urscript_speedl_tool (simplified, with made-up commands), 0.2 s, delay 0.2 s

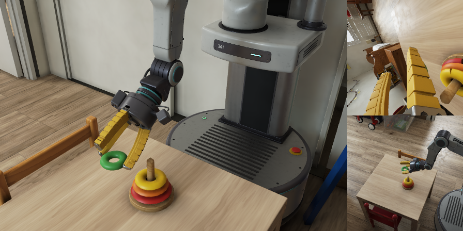R -141 476 609, -51 53 -67, 32 85 42, 69. Camera 1067, 0 52 85, 100 0 0

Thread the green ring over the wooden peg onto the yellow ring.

speedl(in_tool([-0.104, 0.039, -0.081, -0.01, -0.17, -0.11]), a=5)
rq_move(115)
